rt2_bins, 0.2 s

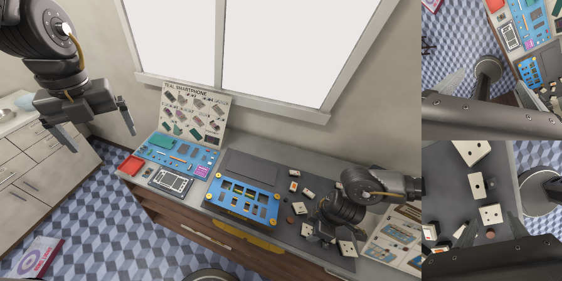R 343 -354 861, 0 0 -100, -92 40 0, 61. L 380 259 1267, 0 0 -100, 48 -88 0, 110. Base. Camera 130 5 1536, 69 4 -72, 6 -100 0

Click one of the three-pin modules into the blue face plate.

0 128 127 119 128 128 128 113 128 128 128 128 128 128 0 128 128 128
